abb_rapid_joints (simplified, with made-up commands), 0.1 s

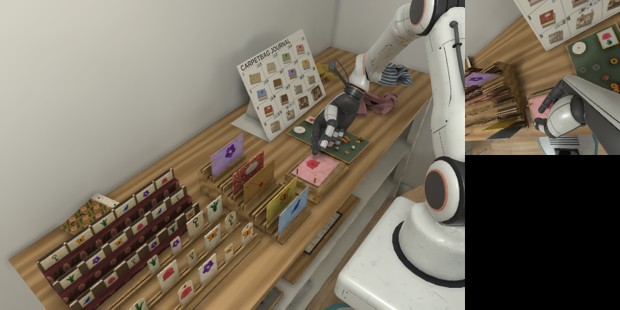R joints 48 46 92 6 86 -40, 465 -219 917, -31 88 -36, 58 -13 -81, 4, tips 21 48 177, 22 84 178, 9 62 105, -14 57 94, -31 56 84. Torso joints 583. Base. Camera 62 594 1634, 53 -55 -65, -74 -67 -3
MoveAbsJ [48.3,46.0,92.0,6.5,85.8,-39.6], v10, fine, tool0;
g_MoveTo 3.6;
Set_thumb [21.2,48.3,176.7];
Set_index [22.1,84.4,178.4];
Set_middle [9.2,62.0,105.3];
Set_ring [-13.8,56.9,94.0];
Set_little [-30.5,55.5,84.3];
Set_torso [582.6];
Set_base [0.0,0.0,0.0];

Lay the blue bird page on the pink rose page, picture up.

MoveAbsJ [50.4,40.1,103.7,18.2,78.8,-54.5], v500, fine, tool0;
g_MoveTo 3.5;
Set_index [21.8,85.1,178.4];
Set_middle [9.1,62.5,104.5];
Set_little [-30.5,56.4,84.2];
